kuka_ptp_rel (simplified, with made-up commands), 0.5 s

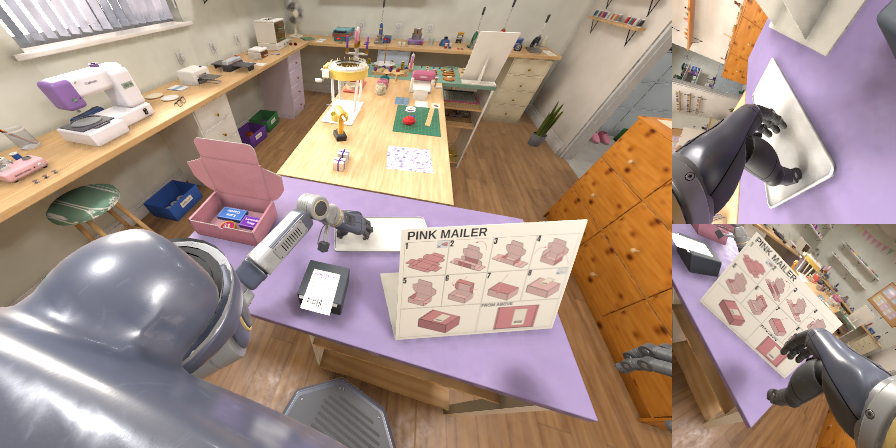R joints 102 74 -76 107 111 -74 -47, 377 -341 1012, 12 13 -98, 65 73 18, 60, tips 15 9 125, 21 84 126, 4 84 125, -13 85 121, -28 87 109. L joints 61 35 -64 86 54 -64 -63, 545 253 819, 31 15 -94, -52 86 -3, 69, tips 15 -5 124, 21 -88 125, 4 -88 125, -13 -88 122, -27 -90 109. Torso joints 571. Base. Head 32 48. Camera 98 41 1430, 56 36 -74, 53 -85 0

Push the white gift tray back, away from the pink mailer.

R: PTP_REL {A1 -0.23, A2 0.06, A3 -0.01, A4 -0.19, A5 -0.03, A6 0.03, A7 0.04}
L: PTP_REL {A1 -12.41, A2 4.44, A3 1.73, A4 -7.13, A5 -0.78, A6 5.82, A7 3.66}
L: GRIP(67.6)
